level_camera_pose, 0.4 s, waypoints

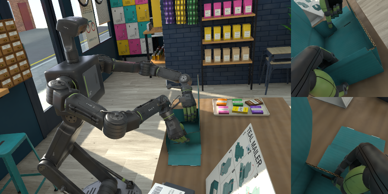R 128 668 963, 53 82 22, -7 30 -95, 0, tips 16 36 123, 18 47 121, 6 45 62, -11 43 56, -22 41 51. L 157 674 1191, -3 99 -12, 4 12 99, 25, tips 15 -30 123, 21 -69 125, 4 -72 126, -12 -83 122, -27 -84 109. Base. Camera 1523, -5 40 92, 99 12 0
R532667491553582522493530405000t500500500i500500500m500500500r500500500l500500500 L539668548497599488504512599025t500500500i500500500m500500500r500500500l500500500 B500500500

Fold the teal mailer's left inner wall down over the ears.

R532670491552583522493529405000t504531485i503482490m500500501 L540667548495597475503525597006t501489497i500509498m500507498r500503500l500501500
